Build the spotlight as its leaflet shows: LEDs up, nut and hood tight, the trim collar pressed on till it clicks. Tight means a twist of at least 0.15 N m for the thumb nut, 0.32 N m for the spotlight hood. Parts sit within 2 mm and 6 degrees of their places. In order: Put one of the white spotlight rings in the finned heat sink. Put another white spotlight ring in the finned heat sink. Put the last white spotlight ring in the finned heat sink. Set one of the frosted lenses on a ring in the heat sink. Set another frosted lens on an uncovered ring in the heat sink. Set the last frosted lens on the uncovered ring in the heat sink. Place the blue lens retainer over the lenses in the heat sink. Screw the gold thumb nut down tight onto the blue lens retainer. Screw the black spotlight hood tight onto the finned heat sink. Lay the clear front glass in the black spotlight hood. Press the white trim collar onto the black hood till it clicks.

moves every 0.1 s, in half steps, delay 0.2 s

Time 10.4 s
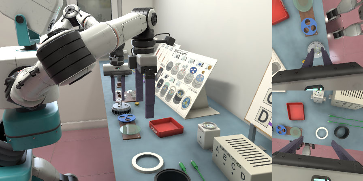C518 R505569420500600500519500402128e468517357 L478597515500600500401500488031e423499557

hold
hold
L500512500
L500524500500498500500
L500530500
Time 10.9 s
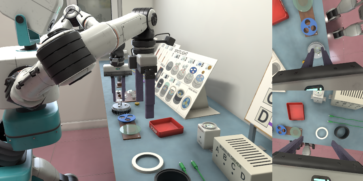C518 R505569420500600500519500402128e468517357 L478598515500600500401500488031e423499556

L501526501
L499522501
L500516500
L500510500
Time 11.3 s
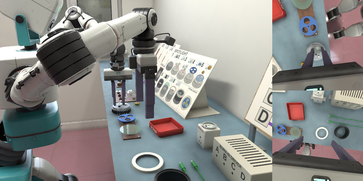C518 R505569420500600500519500402128e468517357 L478604516500600500401500487031e426501556

L500508500
hold
hold
L500500500
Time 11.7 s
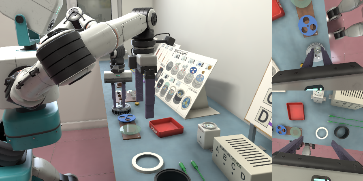C518 R505569420500600500519500402128e468517357 L478605515500600500401500487031e426501556

hold
hold
hold
L500500500500500500510
L500500500500500500507
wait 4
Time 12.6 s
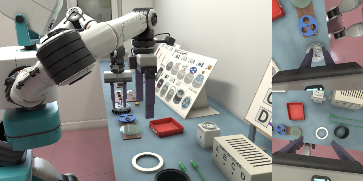C518 R505569420500600500519500402128e468517357 L478605515500600500401500487041e426501556

hold
hold
L500488500
L500474503500502500506
L501456510500504500500
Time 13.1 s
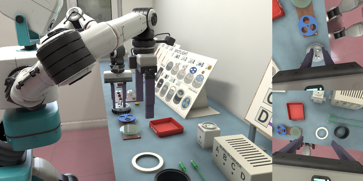C518 R505569420500600500519500402128e468517357 L477605515500600500401500487038e426501556

L502448523503510500500
L507462562508524500500e477502531
L512484602514538500500e479524553
L514500622518548499500e476536564
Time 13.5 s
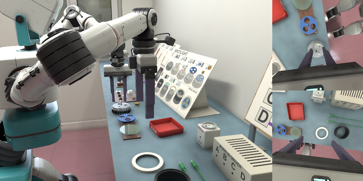C518 R505569420500600500519500402128e468517357 L478595522500600503400501497044e421499560

L517502628520554498500e472540566
L518502629521560493500e462540564
L521502629521562491500e450542567
L521502629520562489500e442542564
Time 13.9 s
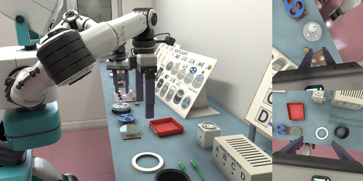C518 R505569420500600500519500402128e468517357 L482595550507599516407500537044e414508575

L522502625519560488500e435552562
L520506619514556486500
L514514611512548486500
L504528576510534490500
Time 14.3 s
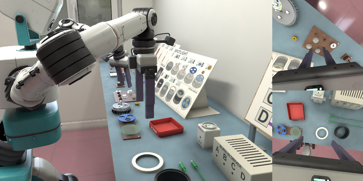C518 R505569420500600500519500402128e468517357 L486595575522595521430500571044e400519589

L496538537507520493500
L494532511504510496500e481530515
L494522500e488526511
L496514498500500500500
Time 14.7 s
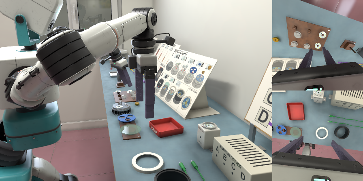C518 R505569420500600500519500402128e468517357 L486602589533592521448500585044e392527594

L499506499
hold
hold
L503512500503498494500
L507522499504496490500
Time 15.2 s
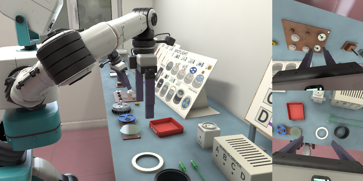C518 R505569420500600500519500402128e468517357 L485604589533592521448500586044e391529594

L510524502504496490500
L510520504504496493500
L507516504
L506512503501500499500
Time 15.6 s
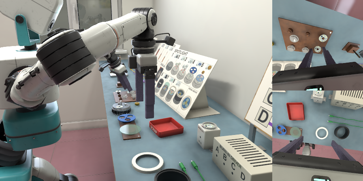C518 R505569420500600500519500402128e468517357 L487609589538589525446500584044e392531595

L506510503
L504506502
L501502501
hold
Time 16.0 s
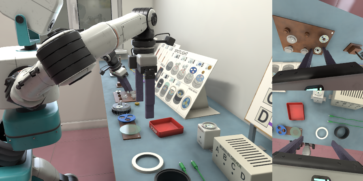C518 R505569420500600500519500402128e468517357 L488611590539589525445500584044e393532595

hold
L500502500500500500482
hold
hold
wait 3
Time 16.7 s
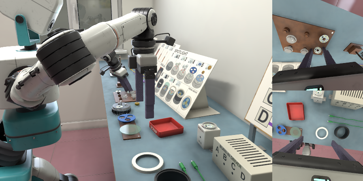C518 R505569420500600500519500402128e468517357 L488611590539588525446500584032e393532595

hold
L501502501500500500492
hold
L500502500
hold
L500500500
L500488500
L499468496499506501500
L499440479496524507500
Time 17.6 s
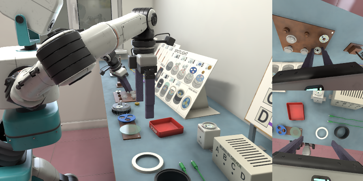C518 R505569420500600500519500402128e468517357 L488610590539589525446500584032e392531595

L494422456494540514500
L489430422494556520500e504468490
L484452391494568522500e522466485
L480476375497574525500
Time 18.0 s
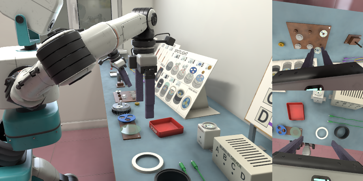C518 R505569421500600500519500402128e468517357 L486594577535593508478499598032e391527594

L478494369501580527500
L476502371505580528500
L476504374506578527500
L476502376509572524500
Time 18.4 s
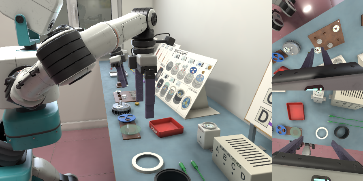C518 R505569421500600500519500402128e468517357 L482592552518598496531499595032e403521588

L479504385511562517500e579480441
L482510412508544512500e558484450
L487516443504528507500
L492518474503514503500
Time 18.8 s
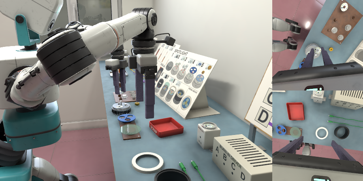C518 R505569420500600500519500402128e468517357 L478594528502600499570500571032e420517577

L496516496
L497512503500500500500
L497508503
L499504501
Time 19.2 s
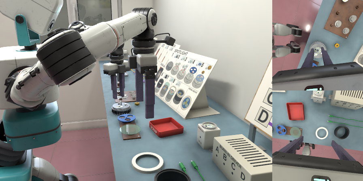C518 R505569420500600500519500402128e468517357 L476597524500600500575500566032e422518575

hold
hold
L501512501
L500524503500502500500
L499528501
